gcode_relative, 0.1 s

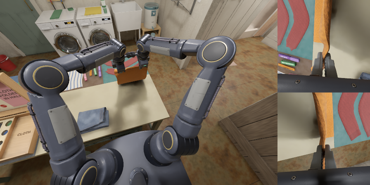R 575 -188 1065, 31 0 -95, 95 0 31, 4. L 574 -44 1064, 31 0 -95, -95 -1 -31, 4. Base. Head -16 56. Camera 42 -21 1555, 54 -16 -83, -28 -96 0

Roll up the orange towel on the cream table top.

T1 G91 G1 X-11.6 Y0.0 Z-10.2 A0.2 B0.3 C-0.1 S0.0
T2 G91 G1 X-12.3 Y0.0 Z-10.1 A-0.3 B0.4 C0.0 S0.0
